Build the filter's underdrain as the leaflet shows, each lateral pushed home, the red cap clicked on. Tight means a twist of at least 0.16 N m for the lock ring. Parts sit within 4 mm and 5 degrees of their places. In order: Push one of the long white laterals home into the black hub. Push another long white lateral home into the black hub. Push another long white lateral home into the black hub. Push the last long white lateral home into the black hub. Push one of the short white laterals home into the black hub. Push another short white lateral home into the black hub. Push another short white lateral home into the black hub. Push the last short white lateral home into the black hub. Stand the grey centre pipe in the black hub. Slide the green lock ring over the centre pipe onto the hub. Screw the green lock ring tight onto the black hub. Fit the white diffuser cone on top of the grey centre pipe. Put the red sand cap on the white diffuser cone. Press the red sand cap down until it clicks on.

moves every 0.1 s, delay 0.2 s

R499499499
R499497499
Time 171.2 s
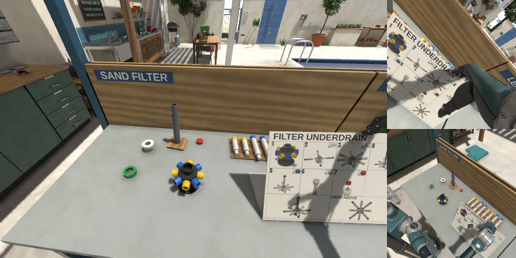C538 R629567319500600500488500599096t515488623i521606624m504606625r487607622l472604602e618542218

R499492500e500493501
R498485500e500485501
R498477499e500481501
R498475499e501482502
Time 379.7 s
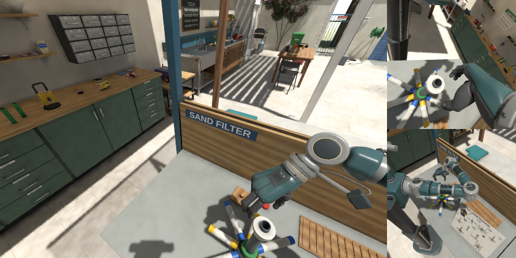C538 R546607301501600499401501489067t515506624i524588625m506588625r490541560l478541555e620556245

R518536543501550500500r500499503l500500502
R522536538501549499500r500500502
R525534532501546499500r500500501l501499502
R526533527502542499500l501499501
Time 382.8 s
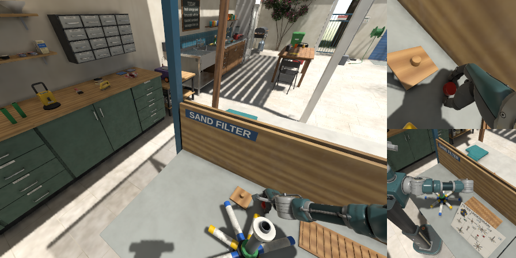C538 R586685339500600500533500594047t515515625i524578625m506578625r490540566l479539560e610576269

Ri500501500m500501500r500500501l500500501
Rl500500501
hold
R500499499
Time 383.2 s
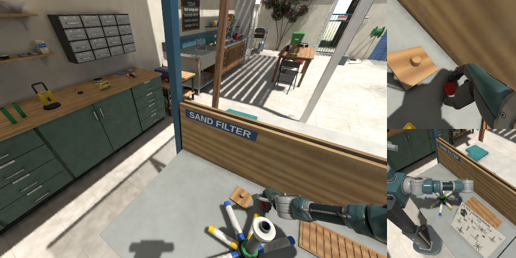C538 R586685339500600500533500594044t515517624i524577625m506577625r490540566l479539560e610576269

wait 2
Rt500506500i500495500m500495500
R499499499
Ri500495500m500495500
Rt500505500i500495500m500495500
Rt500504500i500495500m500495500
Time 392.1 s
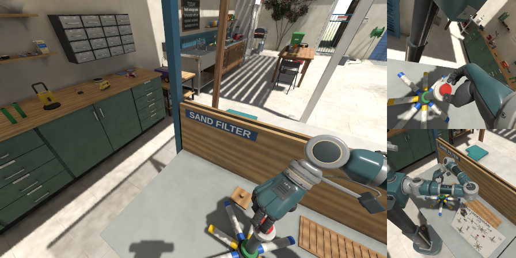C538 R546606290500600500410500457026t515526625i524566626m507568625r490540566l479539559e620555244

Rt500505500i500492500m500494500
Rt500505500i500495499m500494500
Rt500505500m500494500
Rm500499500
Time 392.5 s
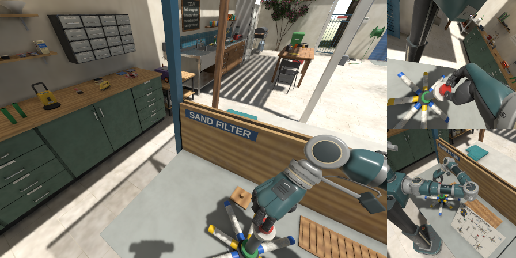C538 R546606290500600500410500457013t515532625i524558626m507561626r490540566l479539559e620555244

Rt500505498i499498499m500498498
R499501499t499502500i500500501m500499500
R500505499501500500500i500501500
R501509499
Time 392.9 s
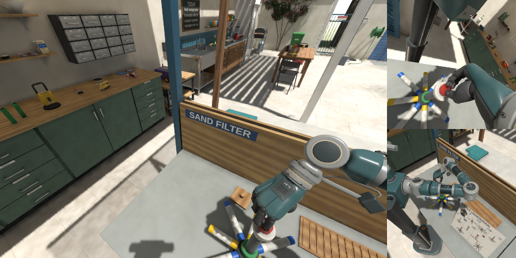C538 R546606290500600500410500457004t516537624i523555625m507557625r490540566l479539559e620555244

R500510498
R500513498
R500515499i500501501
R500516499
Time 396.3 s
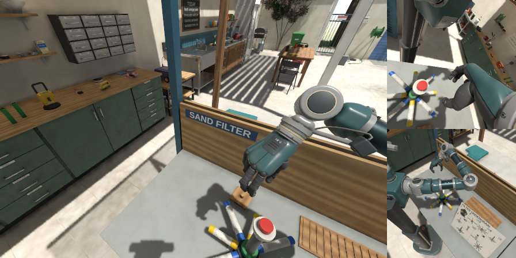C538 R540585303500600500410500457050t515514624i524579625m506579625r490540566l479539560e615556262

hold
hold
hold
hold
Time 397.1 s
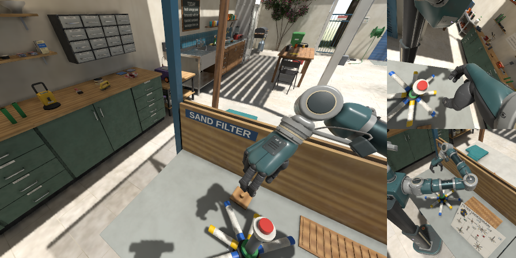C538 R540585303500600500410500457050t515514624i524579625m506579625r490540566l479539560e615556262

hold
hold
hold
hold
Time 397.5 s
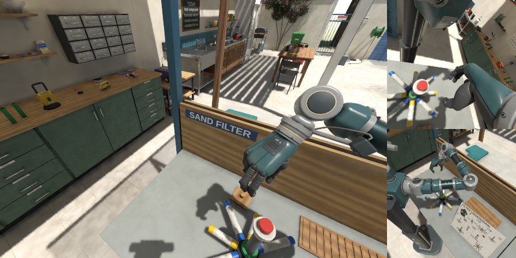C538 R540585303500600500410500457050t515514624i524579625m506579625r490540566l479539560e615556262

done
